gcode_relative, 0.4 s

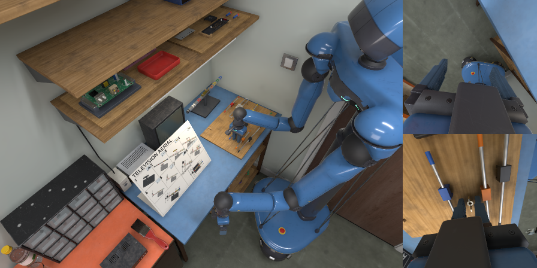R 383 -256 29, 0 0 -100, -75 66 0, 22. L 528 260 76, 0 0 -100, 0 -100 0, 94. Base. Camera 591 642 1196, 1 -63 -77, -100 4 -4

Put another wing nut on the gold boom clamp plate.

T1 G91 G1 X-0.1 Y0.2 Z-1.5 A0.0 B0.0 C0.0 S0.4
